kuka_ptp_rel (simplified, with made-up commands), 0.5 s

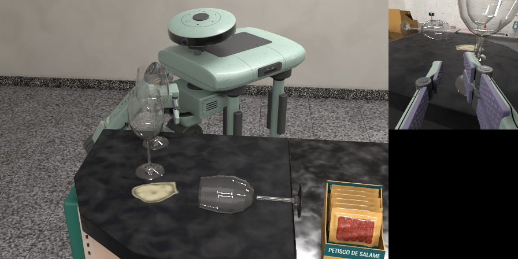R joints 1 95 -29 115 -123 83 37, 558 396 1347, 47 88 -7, 88 -47 4, 29. Torso joints 597. Camera 1208 1377 1955, -53 -70 -48, -79 61 -2

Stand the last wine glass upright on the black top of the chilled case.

PTP_REL {A1 -13.30, A2 8.14, A3 -10.42, A4 -11.31, A5 -8.42, A6 -0.30, A7 6.86}
GRIP(50.3)
SET_torso({t1 1.6})
